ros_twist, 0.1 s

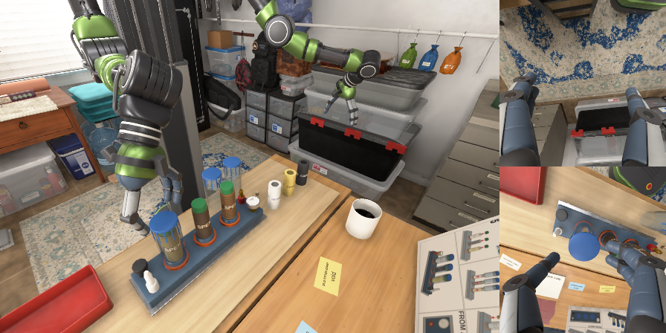R 660 -229 1055, 0 0 -100, -62 79 0, 68, tips 0 -43 145, 12 42 147, -12 42 146. L 442 593 970, 0 0 -100, -100 0 0, 126, tips 0 75 145, 12 -74 147, -12 -74 147. Base. Camera 1014 -248 1383, -68 44 -59, 55 84 -1

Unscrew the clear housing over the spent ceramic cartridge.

right_twist: {linear: {x: 0.000, y: 0.001, z: -0.080}, angular: {x: 0.00, y: 0.00, z: 0.00}}
right_gripper: {position: 0.068}
right_thumb: {thumb_x: 0.000, thumb_y: 0.000, thumb_z: 0.000}
right_index: {index_x: 0.000, index_y: 0.000, index_z: 0.000}
right_middle: {middle_x: 0.000, middle_y: 0.000, middle_z: 0.000}
left_twist: {linear: {x: 0.000, y: 0.000, z: 0.000}, angular: {x: 0.00, y: 0.00, z: 0.00}}
left_gripper: {position: 0.126}
left_thumb: {thumb_x: 0.000, thumb_y: 0.000, thumb_z: 0.000}
left_index: {index_x: 0.000, index_y: 0.000, index_z: 0.000}
left_middle: {middle_x: 0.000, middle_y: 0.000, middle_z: 0.000}
cmd_vel: {linear: {x: 0.000, y: 0.000}, angular: {z: 0.00}}
